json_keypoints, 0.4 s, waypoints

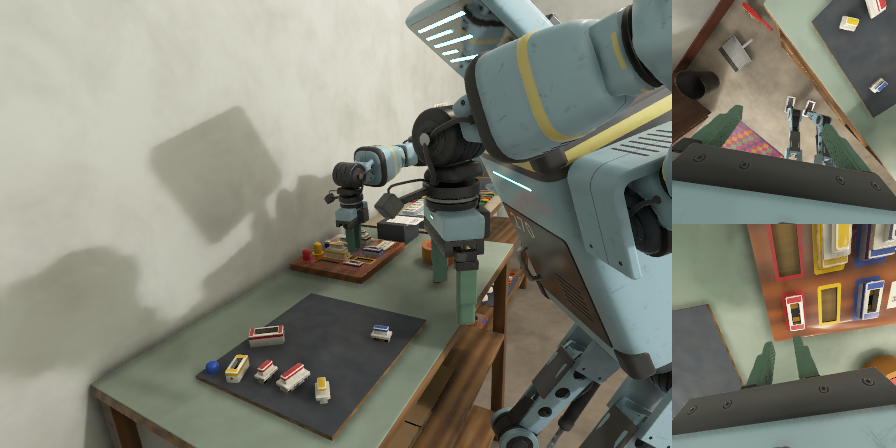R 449 -374 107, 0 0 -100, -52 -85 0, 27. L 345 259 268, 0 0 -100, 0 -100 0, 110. Base. Camera 488 774 539, 1 -95 -30, -100 2 -9
{"right": {"points": [448.4, -373.2, 226.6, 460.8, -353.6, 106.6, 436.5, -393.7, 106.7]}, "left": {"points": [344.8, 259.4, 387.6, 345.3, 194.4, 267.7, 345.0, 324.4, 267.6]}, "base": [0.0, 0.0, 0.000]}

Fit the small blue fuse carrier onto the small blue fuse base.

{"right": {"points": [432.9, -210.6, 226.9, 443.9, -190.1, 106.8, 421.7, -231.4, 106.9]}, "left": {"points": [344.9, 259.6, 387.4, 345.3, 194.4, 267.5, 345.1, 324.4, 267.3]}, "base": [-0.2, -0.1, 0.000]}
